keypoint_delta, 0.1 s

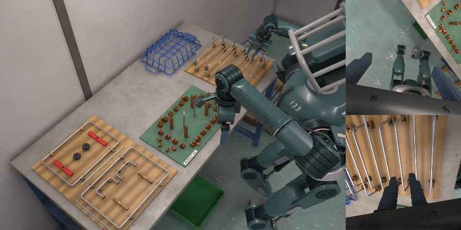R 367 1136 1350, -25 96 14, 84 29 -47, 21. L 135 861 676, 0 100 0, 3 0 100, 110. Base. Camera 1290, -2 77 64, 100 3 0

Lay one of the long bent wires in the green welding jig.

R510527498504500512499501505 L500500500 B500500500
